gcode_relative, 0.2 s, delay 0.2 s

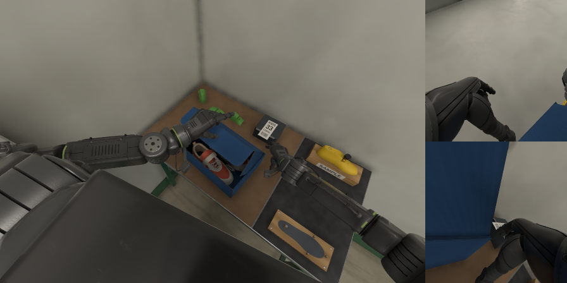R 528 -41 118, 19 10 -98, 87 45 21, 81, tips 13 -11 103, 18 89 104, 4 89 105, -11 90 102, -24 88 86. L 420 140 365, 67 -43 -60, -50 32 -80, 53, tips 13 5 104, 13 -84 105, 5 -37 62, -8 -34 55, -18 -33 50. Base. Head 25 57. Camera 116 31 781, 49 23 -84, 43 -90 0

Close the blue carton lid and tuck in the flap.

T1 G91 G1 X-0.3 Y-0.1 Z-0.1
